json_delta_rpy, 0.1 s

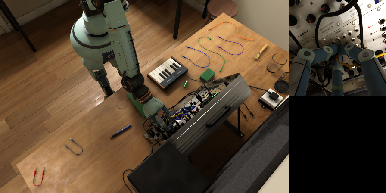R 678 -134 216, 88 2 -48, 40 50 77, 1, tips 0 -8 146, 6 3 145, -10 4 145. Base. Camera 891 -425 1099, -39 31 -87, 66 75 -3

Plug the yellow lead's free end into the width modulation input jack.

{"arm": {"position": {"x": -2.6, "y": 0.3, "z": 0.9}, "grip": 0.05}}
